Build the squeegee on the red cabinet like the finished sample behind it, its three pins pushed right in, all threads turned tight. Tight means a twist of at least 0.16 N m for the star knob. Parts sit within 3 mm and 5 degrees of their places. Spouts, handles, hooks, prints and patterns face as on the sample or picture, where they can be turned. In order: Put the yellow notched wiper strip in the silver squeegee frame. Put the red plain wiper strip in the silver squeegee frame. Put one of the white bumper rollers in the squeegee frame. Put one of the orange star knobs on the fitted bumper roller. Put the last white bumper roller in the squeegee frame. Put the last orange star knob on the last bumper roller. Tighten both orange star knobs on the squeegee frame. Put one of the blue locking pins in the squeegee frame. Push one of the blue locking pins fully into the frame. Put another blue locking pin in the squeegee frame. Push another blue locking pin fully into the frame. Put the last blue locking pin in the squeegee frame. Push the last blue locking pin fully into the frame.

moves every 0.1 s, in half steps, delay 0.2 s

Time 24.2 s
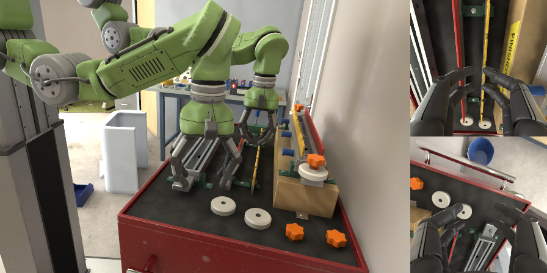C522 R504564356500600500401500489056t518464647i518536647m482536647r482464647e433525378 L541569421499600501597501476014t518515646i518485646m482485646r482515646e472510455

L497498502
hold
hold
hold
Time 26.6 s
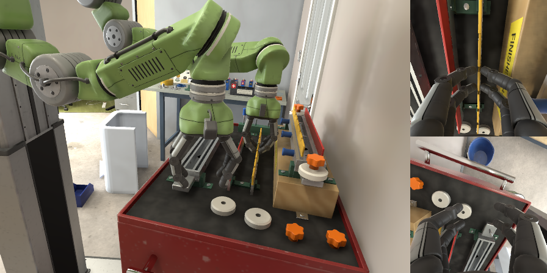C522 R504564356500600500401500489056t518464647i518536647m482536647r482464647e433525378 L543575422500600499597500475005t518510646i518489646m482490647r482510647e473512455

Lt500488494i500517491m500518491r500483491
Lt500477485i500533478m500534477r500467478
Lt500469479i500542467m500543466r500458467
Li500541468
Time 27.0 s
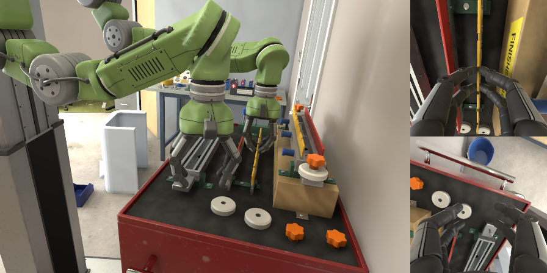C522 R504564356500600500401500489056t518464647i518536647m482536647r482464647e433525378 L543575422500600499597500475000t518507646i518492646m482492647r482507646e473512455

L497494502t500472481i500541469r500460469
L497488502
L495472503
L491454504
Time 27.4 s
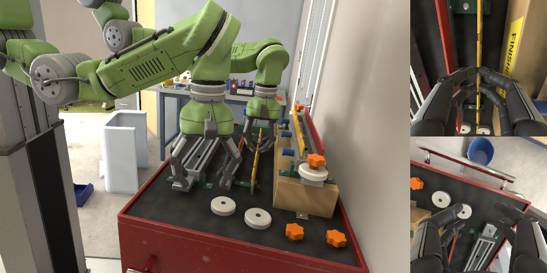C522 R504564356500600500401500489056t518464647i518536647m482536647r482464647e433525378 L543575422500600499597500475000t519506645i518493646m482493646r482506645e473512455

L480440507502500499500
L465434510
L446444517
L427460522
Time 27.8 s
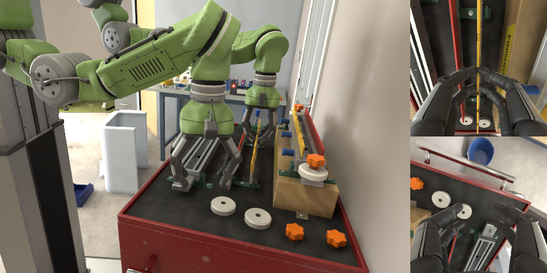C522 R504564356500600500401500490056t518464647i518536647m482536647r482464647e433525378 L541566422501600500597499475000t519505645i518493645m482493646r482506645e471510456

L411478527501500502500
L401490529
L396498530
L396502530504500502500
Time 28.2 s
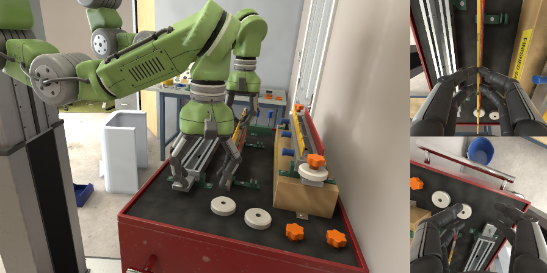C522 R504564356500600500401500489056t518464647i518536647m482536647r482464647e433525378 L526559427501600500597499475000t519505645i518493645m482493646r482506645e460513460

L407506527
L423510523
L443512516
L465514510
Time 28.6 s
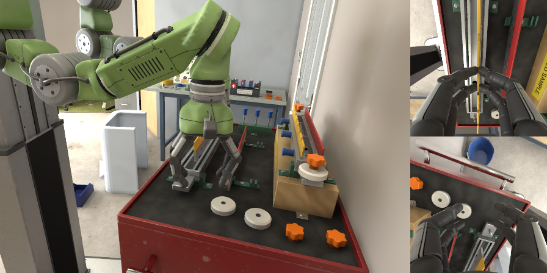C522 R503564356500600500401500490056t518464647i518536647m482536647r482464647e433525378 L507560432501600501597499475000t519505645i518493645m482493646r482506645e442518467

L482514506
L492510503
hold
hold
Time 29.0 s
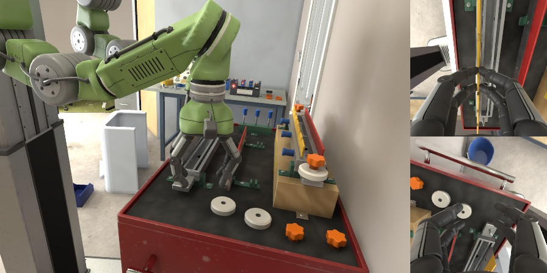C522 R504564356500600500401500489056t518464647i518536647m482536647r482464647e433525378 L500563434501600501597500475000t519505645i518493645m482493646r482506645e436520470

hold
hold
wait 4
L500498500
hold
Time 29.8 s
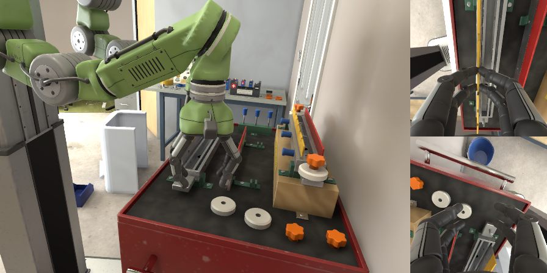C522 R504564356500600500401500489056t518464647i518536647m482536647r482464647e433525378 L500563434500600501597500475000t519505645i518493645m482493646r482506645e435521470

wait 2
L497500500
L500498497502500503500
L503498493502500506500
L503498493503502508500
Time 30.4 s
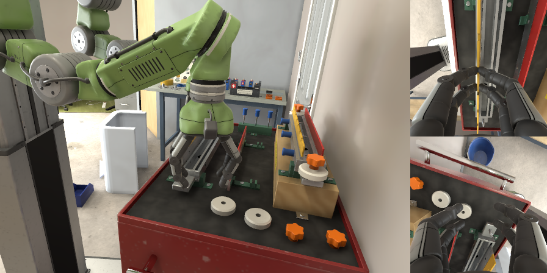C522 R504564356500600500401500489056t518464647i518536647m482536647r482464647e433525378 L501563434500600501597500475000t519505645i518493645m482493646r482506645e436521470

L501502494503502505500
L500504497
L498506497
L495506496
